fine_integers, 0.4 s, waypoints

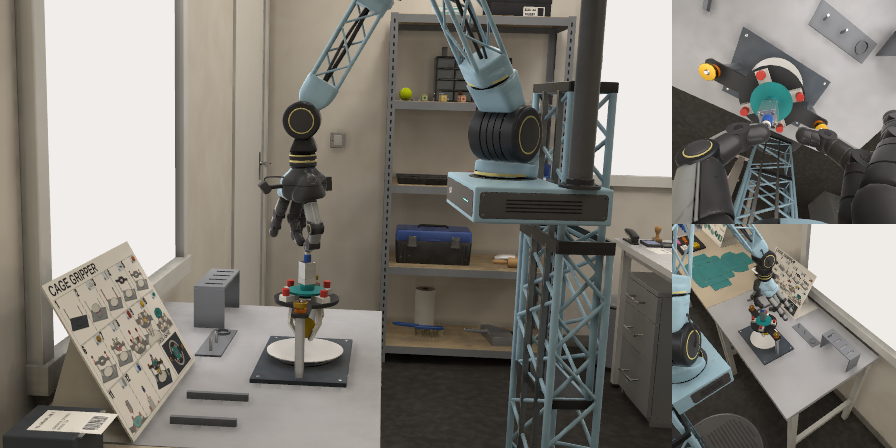R 535 178 258, -4 -3 -100, 36 -93 1, 31, tips 0 -30 161, 30 124 157, 0 25 160, -30 125 157. Base. Camera 515 1873 574, -3 -99 -15, -100 2 3
53500,17796,25800,30680,5794,-667,3104,0,-2956,16066,3034,12417,15712,0,2478,15997,-3034,12458,15697,0,0,0

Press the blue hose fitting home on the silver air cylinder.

53430,17873,26986,30617,5786,-656,2970,0,-2789,15868,3034,12451,15682,0,2456,15995,-3034,12450,15706,-4,7,4
